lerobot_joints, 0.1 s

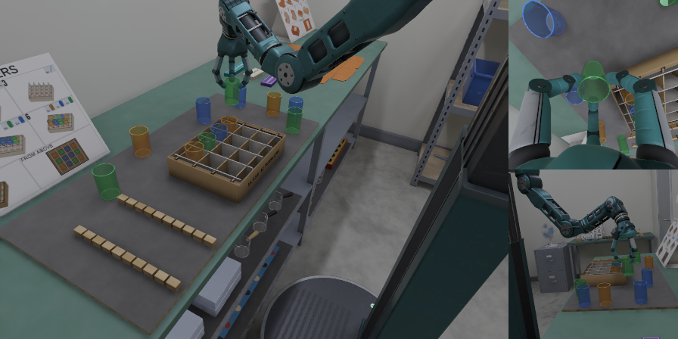R joints 22 37 80 -23 -83 -148, 568 -240 154, 1 -1 -100, -54 84 -1, 43, tips 0 -29 152, 26 15 152, -26 15 152. Torso joints 715. Base. Camera 57 622 569, 34 -72 -61, -88 -47 5
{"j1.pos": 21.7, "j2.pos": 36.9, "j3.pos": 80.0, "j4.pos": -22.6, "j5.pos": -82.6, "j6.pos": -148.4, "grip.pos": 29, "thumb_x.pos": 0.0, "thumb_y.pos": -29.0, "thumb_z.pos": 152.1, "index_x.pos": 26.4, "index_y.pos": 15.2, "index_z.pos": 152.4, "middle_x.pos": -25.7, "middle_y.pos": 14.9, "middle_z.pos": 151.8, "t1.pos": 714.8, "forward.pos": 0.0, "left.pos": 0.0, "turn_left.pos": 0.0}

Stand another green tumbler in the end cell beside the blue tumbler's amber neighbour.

{"j1.pos": 18.9, "j2.pos": 30.7, "j3.pos": 95.5, "j4.pos": -23.6, "j5.pos": -92.5, "j6.pos": -150.5, "grip.pos": 19, "thumb_x.pos": 0.0, "thumb_y.pos": -18.1, "thumb_z.pos": 148.4, "index_x.pos": 12.2, "index_y.pos": 6.7, "index_z.pos": 146.8, "middle_x.pos": -12.6, "middle_y.pos": 7.3, "middle_z.pos": 146.4, "t1.pos": 714.8, "forward.pos": 0.0, "left.pos": 0.0, "turn_left.pos": 0.0}
